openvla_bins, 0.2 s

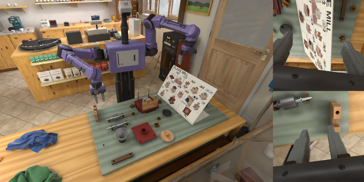R -252 63 965, 1 81 59, -92 24 -31, 36. L 364 -215 1028, 1 81 59, 96 -17 22, 94. Base. Camera 816, -1 -81 -59

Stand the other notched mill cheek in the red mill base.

128 128 128 128 128 128 97 128 128 128 128 128 128 255 128 128 114
